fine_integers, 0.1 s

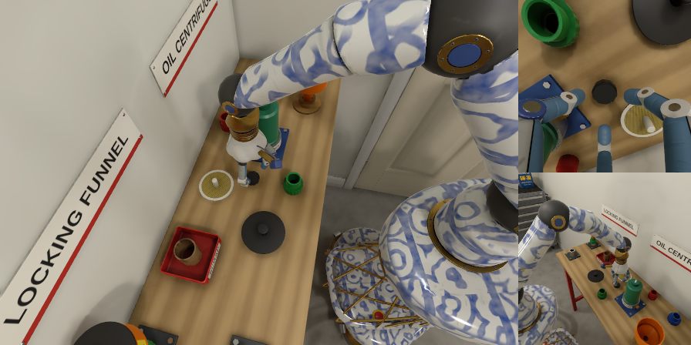R 515 -203 62, 0 0 -100, 97 23 0, 53, tips 0 -35 147, 30 17 146, -30 17 147. Base. Camera 474 164 665, 3 -51 -86, -100 4 -6
51482,-20275,6181,19466,24653,66,5345,0,-3493,14691,3018,1729,14645,-2992,1708,14689,0,0,0

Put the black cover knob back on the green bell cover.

51449,-20350,3046,19430,24665,74,4578,0,-2844,14691,2569,1479,14645,-2441,1408,14689,3,-1,1
